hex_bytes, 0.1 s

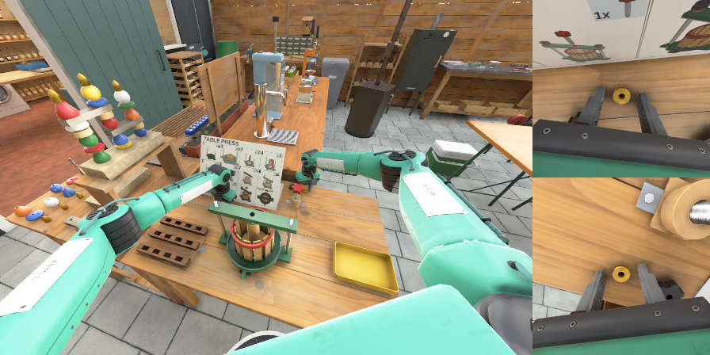R 204 682 652, 0 100 0, -97 0 -23, 46. L -190 681 542, 1 100 0, 85 0 -52, 46. Base. Camera 694, 0 67 74, 100 0 0

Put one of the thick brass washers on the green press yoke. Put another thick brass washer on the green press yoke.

7FE803805800800800E24804802806807809800E2E800800800
